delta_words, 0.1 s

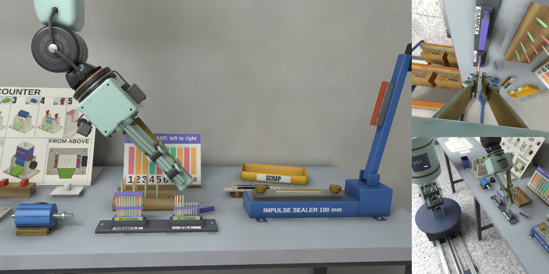R -48 222 700, 67 74 7, -9 -2 100, 9. Camera 332, 1 19 98, 100 -3 0

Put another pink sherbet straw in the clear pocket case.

R left 20 up 9 away 37 tipaway 3 tipleft 1 close 2
